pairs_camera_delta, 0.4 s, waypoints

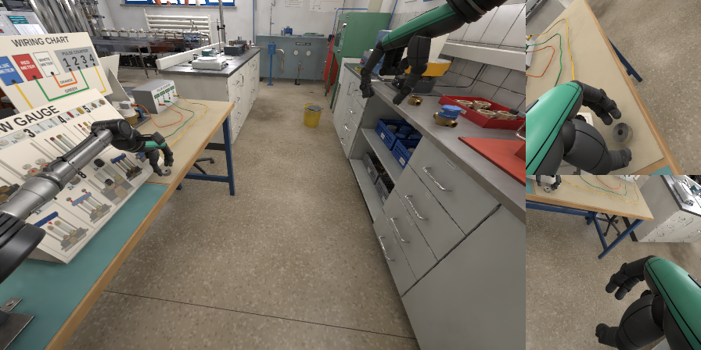R 233 -158 384, -2 80 60, -62 -48 62, 41, tips 15 19 124, 24 75 125, 6 74 125, -10 40 66, -21 39 59. L -344 -26 692, -1 77 64, -13 63 -76, 39, tips 15 -20 125, 23 -74 125, 6 -74 126, -10 -40 66, -21 -39 59. Base. Head -8 29. Camera 444, 2 -79 -61

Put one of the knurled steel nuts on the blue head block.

R: position x=+0 y=+0 z=+0 grip=+1 thumb thumb_x=+0 thumb_y=+0 thumb_z=+0 index index_x=+0 index_y=+1 index_z=+0 middle middle_x=+0 middle_y=+0 middle_z=+0 ring ring_x=+0 ring_y=+0 ring_z=-1 little little_x=+0 little_y=-1 little_z=-1 | L: position x=+2 y=+7 z=+11 rotation rx=+0.2 ry=-0.2 rz=-0.1 grip=+1 thumb thumb_x=+0 thumb_y=+0 thumb_z=+0 index index_x=+0 index_y=+1 index_z=+0 middle middle_x=+0 middle_y=+0 middle_z=+0 ring ring_x=+0 ring_y=+0 ring_z=+0 little little_x=+0 little_y=+0 little_z=-1 | base forward=+0 left=+0 turn_left=+0.0
